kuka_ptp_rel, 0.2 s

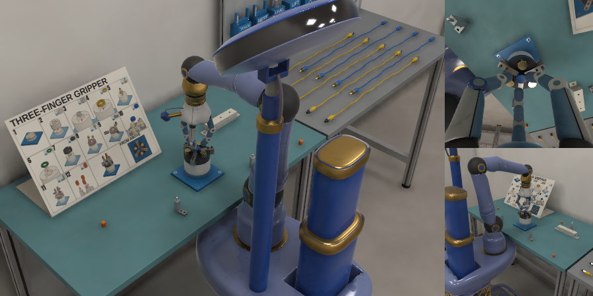R joints 24 -18 19 122 6 74 50, 323 1 129, 0 0 -100, 54 -84 0, 27, tips 0 -21 147, 18 11 147, -19 11 147. Torso joints 390. Base. Camera -679 967 1170, 54 -58 -61, -73 -68 1

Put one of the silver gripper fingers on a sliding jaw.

PTP_REL {A1 -4.77, A2 -2.47, A3 0.99, A4 0.73, A5 0.72, A6 1.79, A7 -8.43}
GRIP(27.2)
